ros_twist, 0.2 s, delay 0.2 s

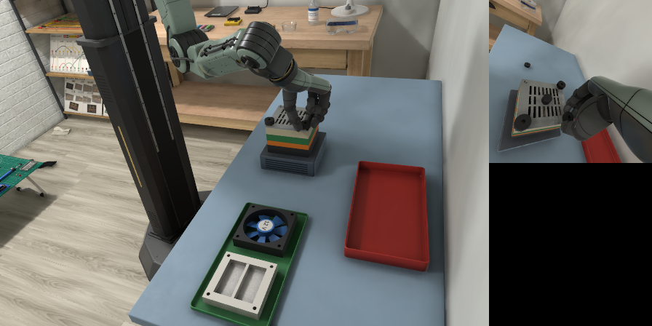R 565 -98 151, 0 0 -100, 47 88 0, 18, tips 20 37 149, 31 75 150, 7 74 150, -13 50 69. Camera 876 -818 623, -46 66 -60, 86 50 -12

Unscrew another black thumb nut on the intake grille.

twist: {linear: {x: -0.001, y: 0.004, z: 0.001}, angular: {x: 0.01, y: 0.01, z: -1.54}}
gripper: {position: 0.029}
thumb: {thumb_x: 0.000, thumb_y: -0.021, thumb_z: 0.000}
index: {index_x: 0.001, index_y: 0.031, index_z: -0.002}
middle: {middle_x: -0.001, middle_y: 0.031, middle_z: -0.001}
ring: {ring_x: 0.000, ring_y: -0.002, ring_z: 0.012}
